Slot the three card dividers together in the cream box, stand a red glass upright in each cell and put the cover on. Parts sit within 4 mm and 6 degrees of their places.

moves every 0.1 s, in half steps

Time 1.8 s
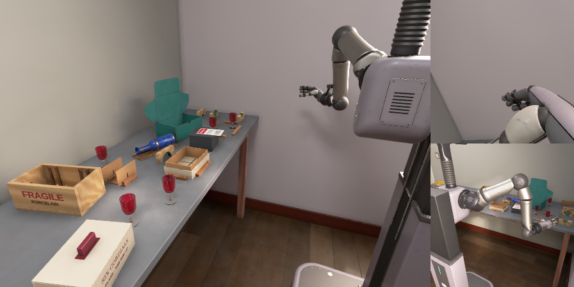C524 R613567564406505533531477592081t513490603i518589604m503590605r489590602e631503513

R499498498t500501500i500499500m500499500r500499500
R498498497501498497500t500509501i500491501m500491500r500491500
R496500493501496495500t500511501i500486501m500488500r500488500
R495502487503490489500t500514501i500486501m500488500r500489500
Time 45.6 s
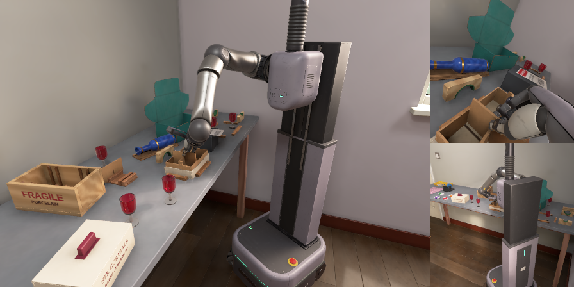C524 R471604457457588520521488597000t512534605i518546606m504545605r489540602e502519477

R503496501502500503500
R503494498503502505500
R503492498504506507500
R503494498505510504500
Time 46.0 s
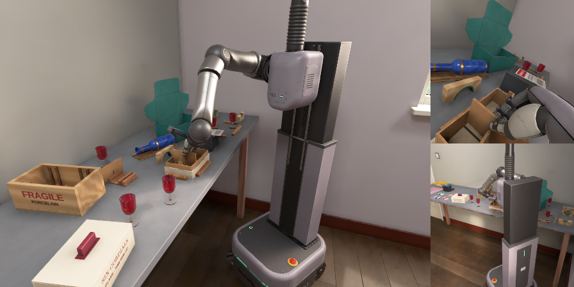C524 R471603457455587522523488597000t512534605i518546606m504545605r489540602e503520476

R502498499505510504500
R502502499
R502506499
R503508501500498500500
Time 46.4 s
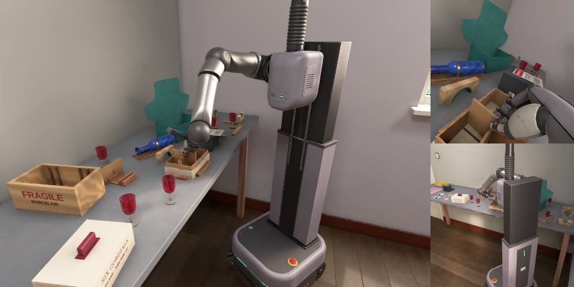C524 R471603457455586525527486595000t512534605i518547606m504545605r489540602e503522475

R503508501500492500500
R503506501500486500500
R503504501500484500500
R501504502500486500500
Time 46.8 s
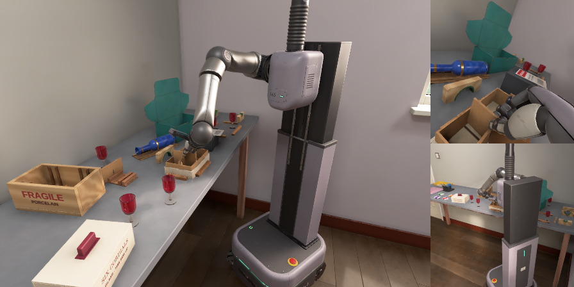C524 R471604457453586522520486597000t513534605i518547606m504544605r489539602e503521475

R501502502499490498500
Rt497516493i499487495m500501501r501497498
hold
hold
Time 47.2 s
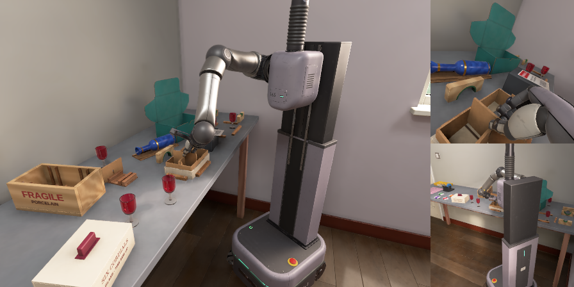C524 R471604457453586520517486598000t513534605i517547606m504544605r490540602e503520476

hold
R503500501t498508497i500493497r500498499
Rt500500501i501500500m500499500r500499500
R503498501t500498500i500502500m500502500r500501500
Rt500497500i499503500m500503500r500503500
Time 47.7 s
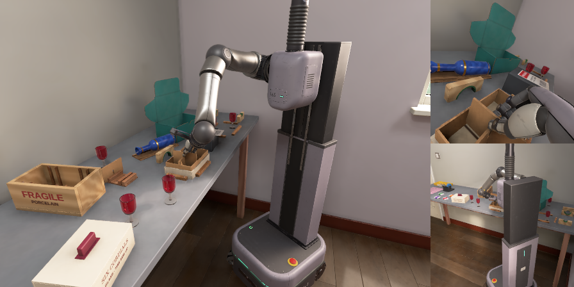C524 R472604457453586520517486598002t514533605i518549606m504545605r489541602e503520476

Rt499496500i499503500m500505500r500503500
Rt499492499i500505499m500507500r500509500
R500496500499500498500t499492500i500503500m500508501r500510500
R500494500499500494500t499491500m500508501
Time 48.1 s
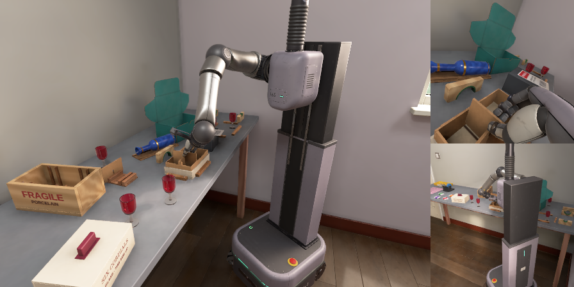C524 R472604457453586520517486598009t513530604i517553606m504551605r489548602e503519476

R499488498496502486500i501500500
R498480501496504477500t499495500i501499499m500499500
R498472501494504469500t500501500
R497468502491506461500t500503500
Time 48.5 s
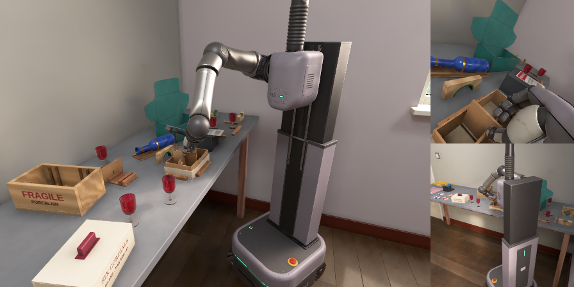C524 R472602457462591519517487598017t512523604i518552605m504554605r489552602e501518478

R495472503487510461500
R493480504483516463500
R491490505479520468500
R491498505477524472500t500503500i500497500m500496500r500496500
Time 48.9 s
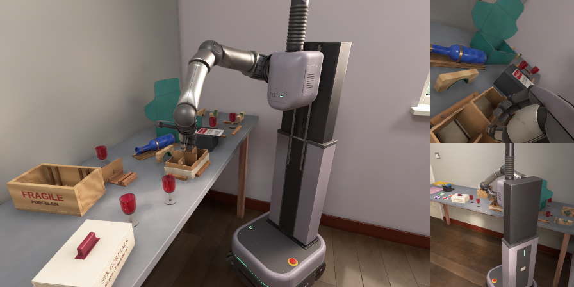C524 R471598458485598512523492597014t512527604i518552605m504552605r489552602e496516484

R493502504477524476500t500504500i500496500r500495500
R493502504479524480500t500504500i500496500m500495500r500495500
R495502503485518486500t500504500i500496500m500495500r500495500
R498500504490512490500t500504500i500496500m500495500r500495500
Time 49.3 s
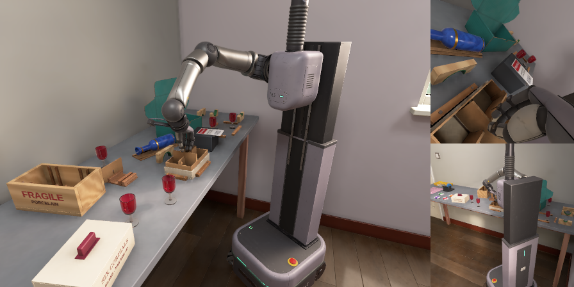C524 R470599458496600503534499594004t513531604i518547605m504546605r489546602e492517490

R501500502494506494500t500504500i500496500m500495500r500495500
Rt500504500i500495500
R502504499t500502500i500497500m499500500
R502508499t500503499m500499499
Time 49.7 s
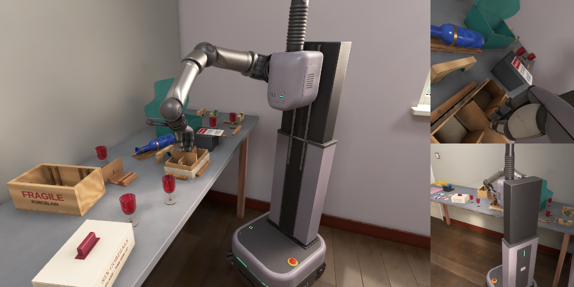C524 R470599458499600501536500593000t513534605i518543606m503543605r489542602e491518491

R502516499t500503499i499498499m500498500
R503520501m500498500
R503526501
R501528502
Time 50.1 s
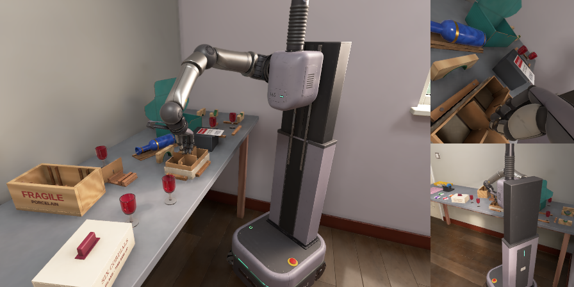C524 R470602458498600501536500593000t512535604i517543605m503540604r489542602e491520491

R501526502
R503524501
hold
R502514499
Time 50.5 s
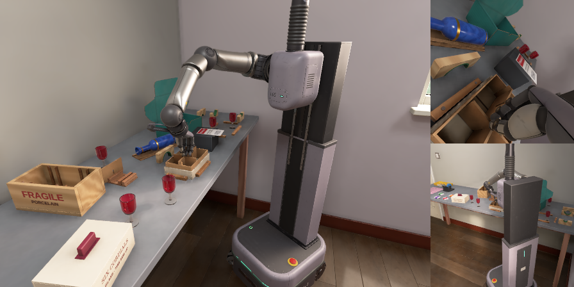C524 R470604458498600501536500593000t512535604i517543605m503539603r489542602e491521491

hold
hold
hold
hold
hold
